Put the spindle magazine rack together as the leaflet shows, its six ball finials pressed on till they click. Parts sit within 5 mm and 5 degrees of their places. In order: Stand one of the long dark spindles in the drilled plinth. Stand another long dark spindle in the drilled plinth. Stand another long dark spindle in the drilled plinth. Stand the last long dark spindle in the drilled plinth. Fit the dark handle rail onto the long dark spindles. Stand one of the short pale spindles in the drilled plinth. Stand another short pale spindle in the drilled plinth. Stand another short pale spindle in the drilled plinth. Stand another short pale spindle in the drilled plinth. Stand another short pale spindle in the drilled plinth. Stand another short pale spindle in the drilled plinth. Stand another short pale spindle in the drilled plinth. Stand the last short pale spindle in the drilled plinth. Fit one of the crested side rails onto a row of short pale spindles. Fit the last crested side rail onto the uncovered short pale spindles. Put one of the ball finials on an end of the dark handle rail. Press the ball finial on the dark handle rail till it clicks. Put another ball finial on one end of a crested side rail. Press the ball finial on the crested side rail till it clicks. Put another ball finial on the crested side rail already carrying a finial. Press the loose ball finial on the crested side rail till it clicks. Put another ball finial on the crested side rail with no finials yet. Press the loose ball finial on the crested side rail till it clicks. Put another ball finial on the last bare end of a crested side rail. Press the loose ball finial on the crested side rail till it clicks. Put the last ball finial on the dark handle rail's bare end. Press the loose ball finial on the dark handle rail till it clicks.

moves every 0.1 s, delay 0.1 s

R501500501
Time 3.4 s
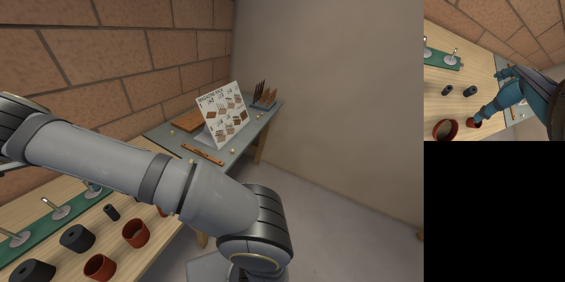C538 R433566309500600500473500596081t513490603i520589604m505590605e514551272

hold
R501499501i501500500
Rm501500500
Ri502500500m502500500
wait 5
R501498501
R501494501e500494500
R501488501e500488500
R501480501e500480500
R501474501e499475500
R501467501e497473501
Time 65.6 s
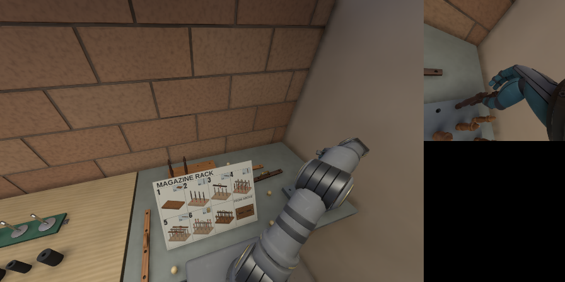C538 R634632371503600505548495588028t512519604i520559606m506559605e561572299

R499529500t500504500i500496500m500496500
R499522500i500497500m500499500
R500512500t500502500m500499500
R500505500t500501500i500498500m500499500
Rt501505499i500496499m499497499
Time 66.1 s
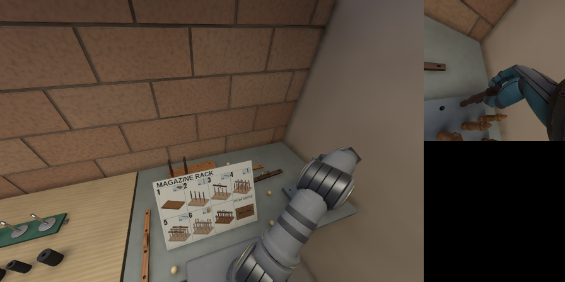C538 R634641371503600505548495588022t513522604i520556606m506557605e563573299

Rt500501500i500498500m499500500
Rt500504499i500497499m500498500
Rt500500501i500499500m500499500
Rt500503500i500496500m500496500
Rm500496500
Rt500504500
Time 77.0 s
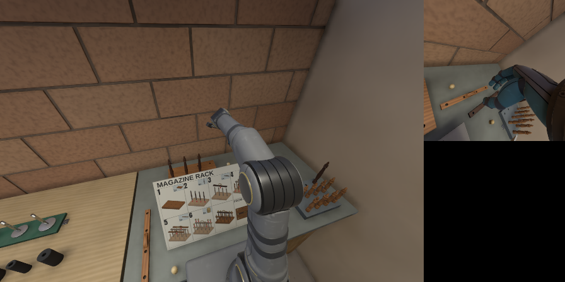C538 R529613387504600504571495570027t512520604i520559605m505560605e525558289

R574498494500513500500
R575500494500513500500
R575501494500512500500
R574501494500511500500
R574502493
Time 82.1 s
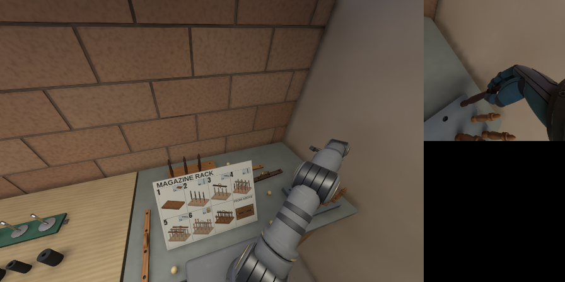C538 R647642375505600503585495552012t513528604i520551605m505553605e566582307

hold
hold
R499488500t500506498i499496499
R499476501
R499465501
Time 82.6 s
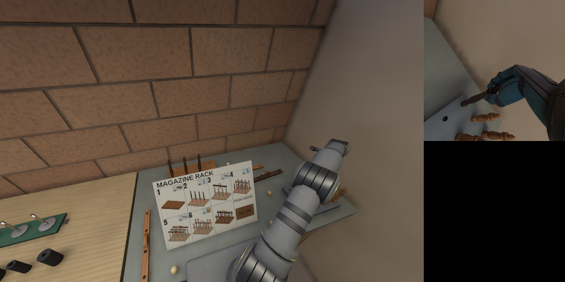C538 R646635375505600503585495552012t512527604i520551605m506552605e564577307

R499462501t501507498
R496459501m500497499
R489457502
R472458504
R455461507
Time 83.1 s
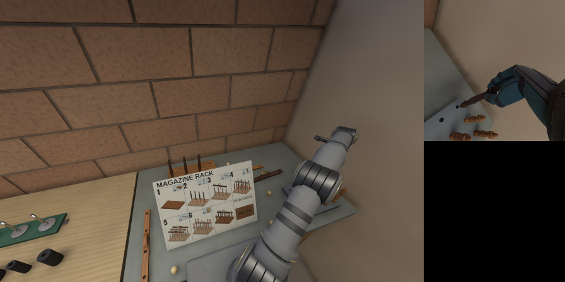C538 R644621375505600503585495552011t512527604i520551605m506552605e563575306

R441467509
R433473510
R430479510500496500500
R428482511500491501500
R428484511500486501500
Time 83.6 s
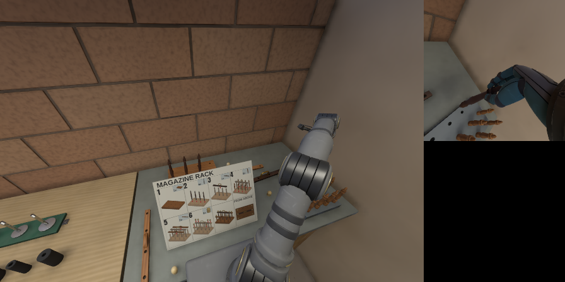C538 R622613379505600503584494554011t512527604i520551605m506552605e551568301

R428486511499483501500
R428488511499480500500
R427489511499479500500
R427491511500477500500
R427493511500477501500
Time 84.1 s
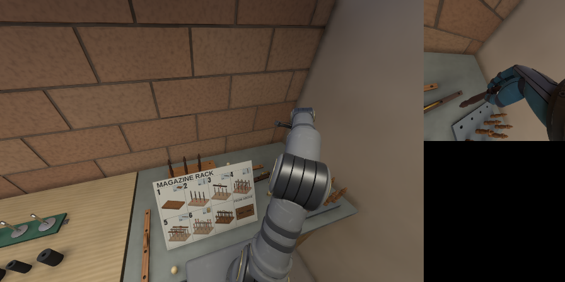C538 R594608383504600504569495572011t512527604i520551605m506552605e540560292

R427495511500476501500
R427497511500475501500
R426498511500475500500
R427500511500474500500
R427503511500475500500
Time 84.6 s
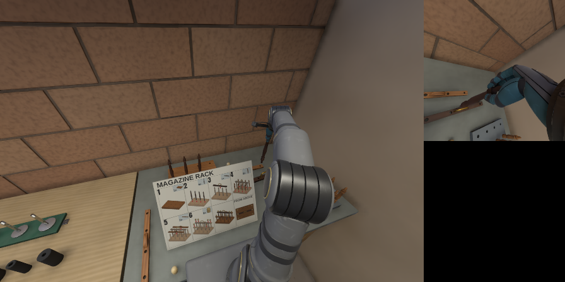C538 R565606388503600505541494591011t512527604i520551605m506552605e534557285

R427505511500475501500
R427506511500475501500
R427508510500475501500
R428510510499476500500
R428511510500477500500
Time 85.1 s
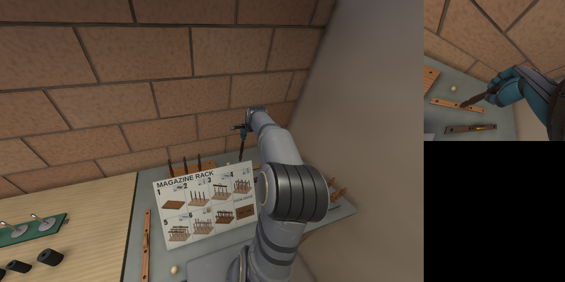C538 R536609392501600505508495600011t512527604i520551605m506552605e531557285

R428514510500478500500
R430518510500480501500
R436525509500482501500
R445533508500484501500
R462537505500488501500
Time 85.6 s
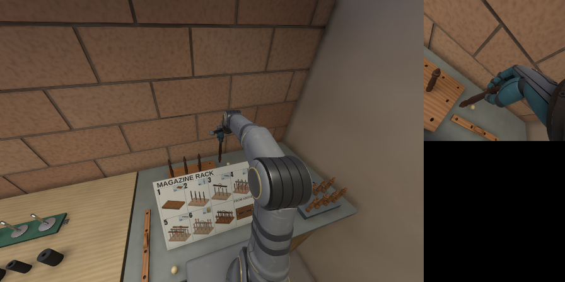C538 R509616396499600505480495598011t512527604i520551605m506552605e529559291

R480538503
R492536501
R498533500
R500526500
R501517500
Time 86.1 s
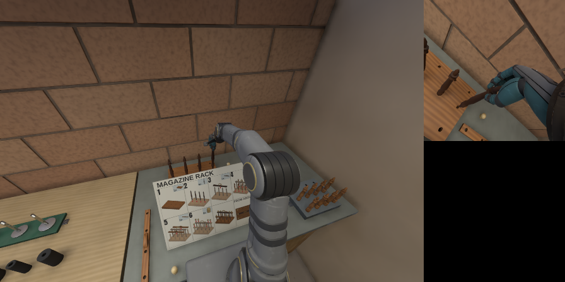C538 R501630396498600505472495596011t512527604i520551605m506552605e528561297

R501509500
R501505500
hold
hold
hold
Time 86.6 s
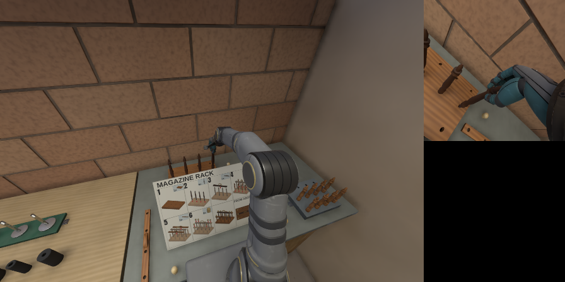C538 R501633396498600505472495596011t512527604i520551605m506552605e528562298

hold
hold
Rt502507499i499495499
R501500500
hold
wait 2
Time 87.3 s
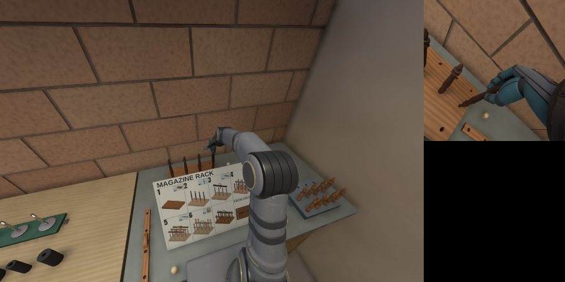C538 R501634396498600505472495596011t513527605i520550606m506552605e528562298

R500503501
R499506502
R499508502
R500509502
R500506501
hold
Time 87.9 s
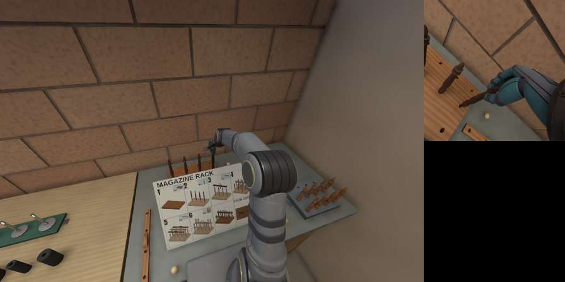C538 R501636397498600505472495596011t513527605i520551606m506552605e528562299

hold
R500500499
R500497498
R499496497
R499496496
hold
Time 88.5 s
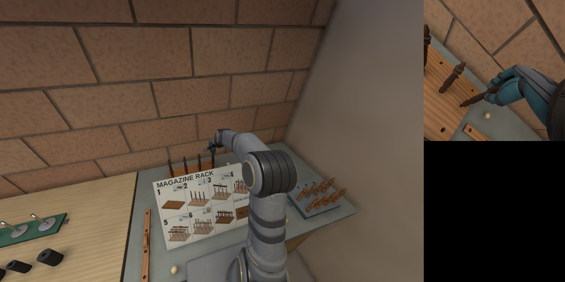C538 R501636396498600505472495596011t513527605i520550606m506552605e528562299

hold
hold
Rt500507497i500496498
hold
hold
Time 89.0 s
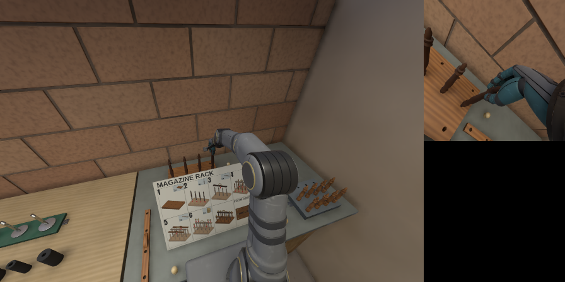C538 R501635395498600505472495596011t513527604i520550605m506552605e528562298

R501501500
R501502499
R501503499
R500504499
R500503500
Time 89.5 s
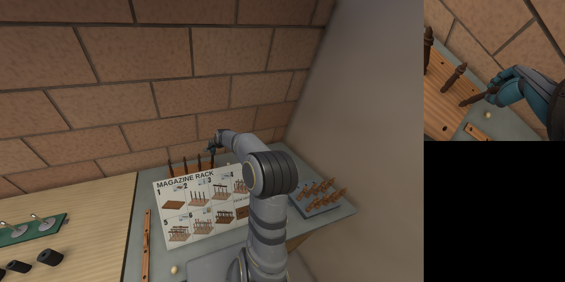C538 R501636395498600505472495596011t513527604i521550605m506552605e528561298

hold
hold
R501499502
R502497503
R504496505
R505496506
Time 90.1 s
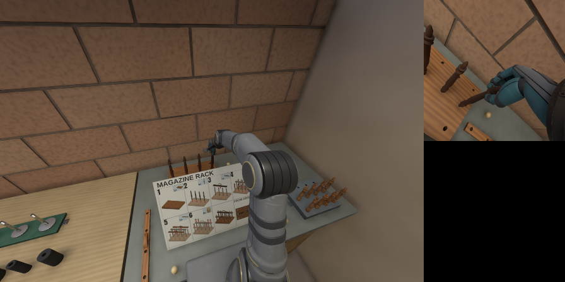C538 R501636395498600505472495596011t513527604i521550605m506552605e528562298

R504498505
hold
hold
hold
R501499502
hold
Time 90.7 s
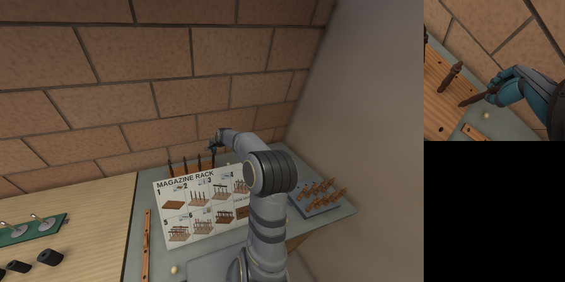C538 R502635397498600505472495596011t513527604i521550605m506552605e529562299

R501500502
R501502501
R500504501e504501502
R500504501
hold
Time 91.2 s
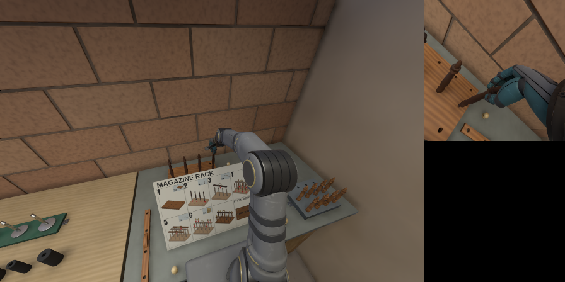C538 R502636397498600505472495596011t513527604i521550605m506552605e529562299

R501502500
hold
hold
Rt501506499m499497499
hold
